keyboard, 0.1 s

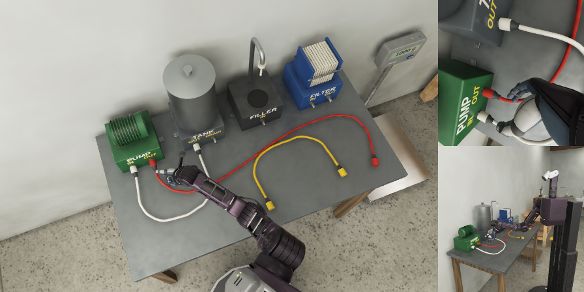R -269 1378 502, -93 31 21, 35 92 18, 46, tips 13 10 104, 20 69 105, 6 69 105, -9 34 55, -18 33 51. Base. Camera 1488, -3 91 41, 100 3 0

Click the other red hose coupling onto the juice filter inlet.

> d1 r2 s3
